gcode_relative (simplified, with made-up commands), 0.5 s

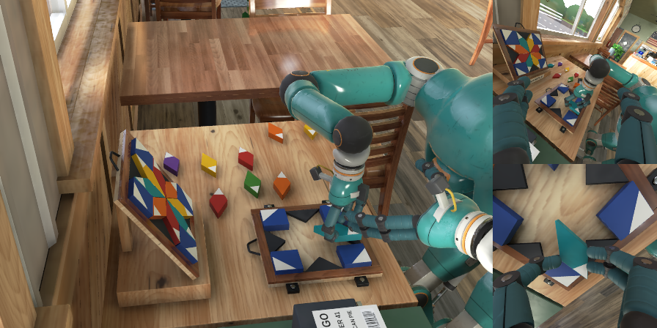R 444 48 49, 0 0 -100, -83 -56 0, 33, tips 0 -27 130, 12 23 131, -12 23 131. L 490 251 298, 20 -96 -21, -90 -26 35, 126, tips 0 75 145, 12 -74 147, -12 -74 147. Base. Camera 925 829 801, -27 -79 -55, -95 32 1

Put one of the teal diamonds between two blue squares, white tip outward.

T1 G91 G1 X0.9 Y-1.2 Z-5.5 A0.0 B0.0 C0.0 S18.5
